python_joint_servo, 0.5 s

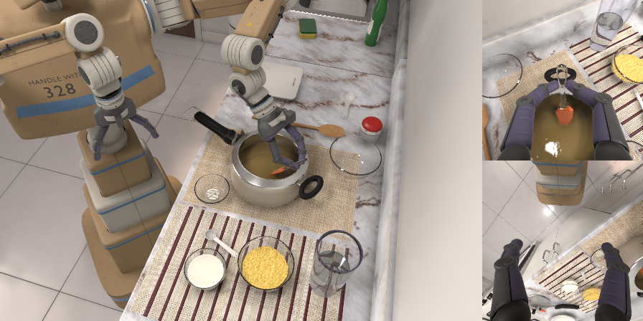R joints 122 -15 -89 87 -84 30 104, 282 33 184, 0 0 -100, 0 100 0, 126, tips 0 -74 146, 0 74 147. L joints 122 48 -124 117 -68 -31 -97, 509 389 152, 66 24 -71, 33 -94 -1, 8, tips 0 12 145, 0 -12 146. Torso joints 531. Camera 960 -14 919, -54 29 -79, 48 88 0
right.servo_j([2.123, -0.263, -1.549, 1.521, -1.467, 0.522, 1.817])
right.gripper.move(0.126)
right.move_thumb(0.000, -0.074, 0.146)
right.move_index(0.000, 0.074, 0.147)
left.servo_j([2.128, 0.836, -2.158, 2.039, -1.190, -0.544, -1.685])
left.gripper.move(0.008)
left.move_thumb(0.000, 0.012, 0.145)
left.move_index(0.000, -0.012, 0.146)
torso.move(0.531)

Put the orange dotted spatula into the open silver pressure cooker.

right.servo_j([2.122, -0.262, -1.550, 1.522, -1.466, 0.520, 1.817])
left.servo_j([2.096, 0.827, -2.205, 2.033, -1.128, -0.588, -1.690])
left.gripper.move(0.000)
left.move_thumb(0.000, 0.008, 0.144)
left.move_index(0.000, -0.005, 0.143)
